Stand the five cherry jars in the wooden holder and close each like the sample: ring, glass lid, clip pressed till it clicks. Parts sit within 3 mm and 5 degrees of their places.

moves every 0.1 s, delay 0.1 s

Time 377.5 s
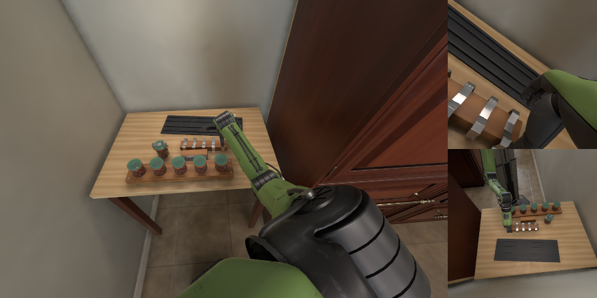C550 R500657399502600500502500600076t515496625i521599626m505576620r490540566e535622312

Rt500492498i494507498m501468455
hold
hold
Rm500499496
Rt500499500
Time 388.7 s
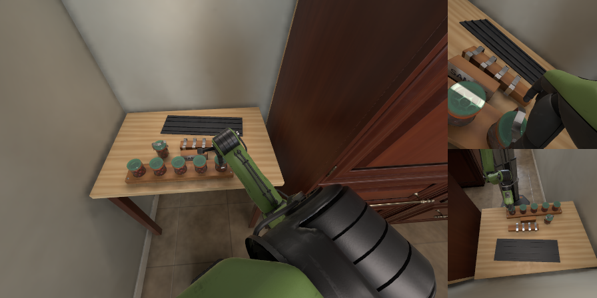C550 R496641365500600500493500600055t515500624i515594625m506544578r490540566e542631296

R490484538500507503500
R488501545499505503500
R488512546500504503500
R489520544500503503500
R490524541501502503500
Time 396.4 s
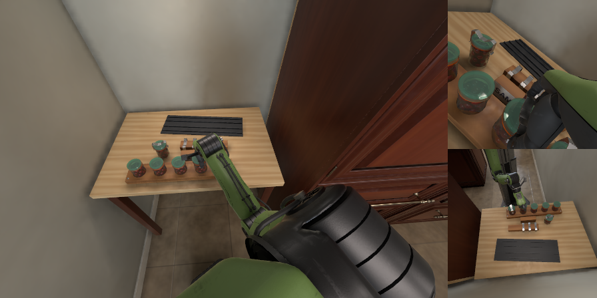C550 R474651361492600497470500595038t513510624i516583625m506545563r490543555e527635287

hold
R500501500
R500508500
R500517499t502525496i501475496
R500514499t501509500i500491500
R500505499500500500500t500499500i500501500
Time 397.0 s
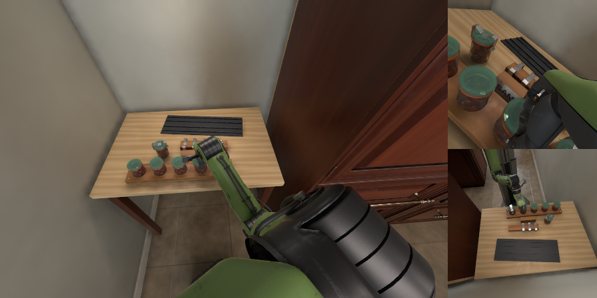C550 R474655361492600497470500595039t513510624i516583625m506545563r490543555e528635285

Rt501498500i501502500
Rt500497500i500503500
Rt500496500i500504500
Rt501491500i499509500m500499505r500498504
Rt501494500i499507500m500499506r500499505
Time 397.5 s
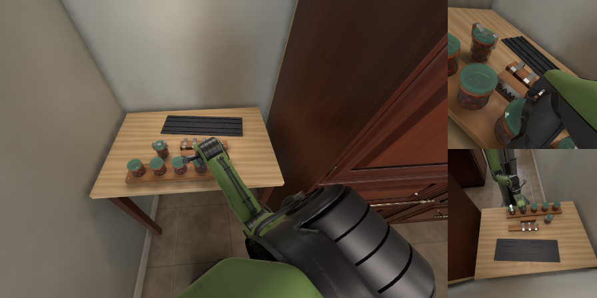C550 R474655361492600497470500595048t513504624i516590625m506544564r490543556e528635285

Ri499502500m500499511r500500507
Rt501500500m500500508r500499506
R500498500t501499500i499500500r500499505
R500488500i500501500r500498503
R500475501500501500500
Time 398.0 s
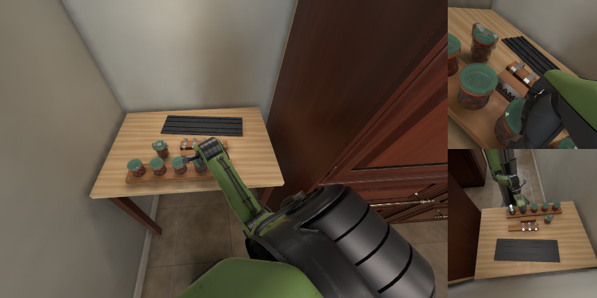C550 R474654361492600497470500595054t515500625i515593625m506544574r490541565e528635286

R500463505500503500500
R500458512499506501500
R500467526499509502500
R500482539499512503500
R501500547499512503500
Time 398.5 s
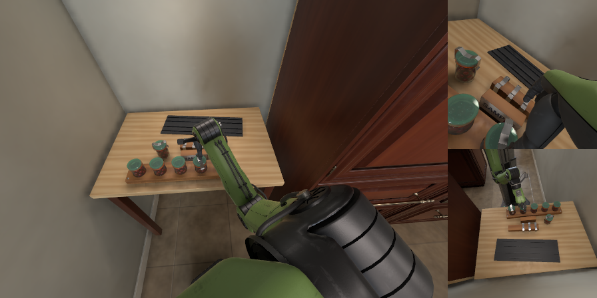C550 R474638371489599497482501598054t515500625i515594625m506544574r490540566e524629300

R501511548500511503500
R502519546500510503500
R502523544500509503500
R502530540501507502500
R501536533501504502500
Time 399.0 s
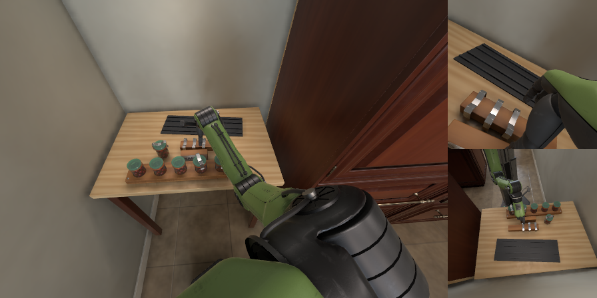C550 R474647394484599499499501600054t515500625i515594625m506544574r490540566e522622311

R501534520
R501525509
R501514502
hold
hold
